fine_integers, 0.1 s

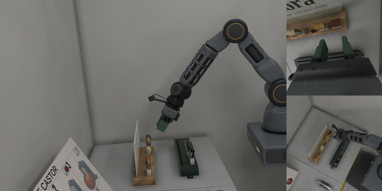R 573 -28 137, 54 4 -84, 8 -100 0, 39. Camera 451 1373 602, 13 -97 -22, -99 -11 -10
57291,-2840,13714,-29881,-1113,-8843,3894

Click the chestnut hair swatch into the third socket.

58163,-3816,13605,-29897,-1168,-8897,3894
